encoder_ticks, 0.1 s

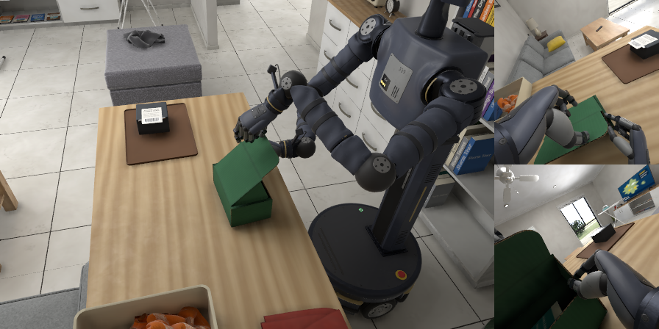R joints 33 16 -73 92 -52 -77 164, 597 -13 91, 87 45 -22, 49 -85 21, 0, tips 22 43 123, 16 56 127, 6 45 63, -10 43 56, -22 42 51. L joints 74 26 -64 99 48 -89 72, 591 41 224, -3 -21 -98, -99 -9 5, 38, tips 15 -10 124, 15 -83 125, 6 -43 74, -10 -40 66, -22 -39 59. Torso joints 692. Base. Camera 837 919 927, -20 -72 -67, -97 24 3
2421,2233,1219,3094,1461,1178,3914,0,22,43,123,16,56,127,6,45,63,-10,43,56,-22,42,51,2885,2340,1316,3179,2597,1038,2872,38,15,-10,124,15,-83,125,6,-43,74,-10,-40,66,-22,-39,59,692,0,0,2048

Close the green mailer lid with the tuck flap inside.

2420,2234,1219,3093,1467,1183,3914,1,27,69,109,22,27,114,6,45,63,-10,43,56,-22,42,51,2848,2366,1286,3268,2497,1059,2928,39,15,-10,124,15,-83,125,6,-43,74,-10,-40,66,-22,-39,59,692,0,0,2048
